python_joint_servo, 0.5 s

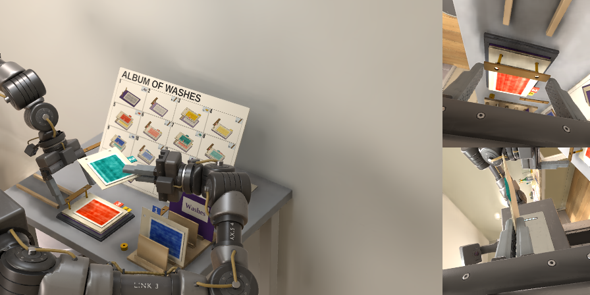R joints 70 39 -53 101 -48 63 -24, 431 -92 212, -56 83 0, 0 0 -100, 4. L joints 116 38 -107 135 -50 7 110, 407 120 61, 7 -43 -90, 99 16 0, 95. Torso joints 529. Camera -325 -1206 1136, 57 61 -54, 72 -69 -2
right.servo_j([1.216, 0.688, -0.921, 1.764, -0.839, 1.100, -0.426])
right.gripper.move(0.004)
left.servo_j([2.031, 0.669, -1.865, 2.358, -0.878, 0.118, 1.914])
left.gripper.move(0.095)
torso.move(0.529)

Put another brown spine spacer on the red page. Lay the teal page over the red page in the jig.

right.servo_j([1.216, 0.689, -0.921, 1.765, -0.839, 1.100, -0.425])
right.gripper.move(0.000)
left.servo_j([2.024, 0.661, -1.862, 2.355, -0.878, 0.111, 1.917])
left.gripper.move(0.092)
